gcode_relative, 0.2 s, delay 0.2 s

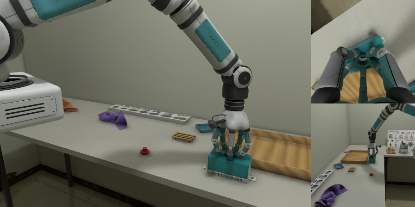R 634 -267 82, -1 -1 -100, 87 49 -1, 35, tips 0 -26 147, 24 -7 147, 15 20 146, -15 21 146, -25 -9 146. Camera -15 -632 453, 63 72 -28, 75 -66 -1

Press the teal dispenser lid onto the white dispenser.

G91 G1 X-1.1 Y1.5 Z12.0 A0.0 B-0.2 C0.0 S37.4
M100 (thumb) 0.0 -1.4 -0.5
M100 (ring) -1.4 0.5 -0.3
M100 (little) -1.1 -0.5 -0.3
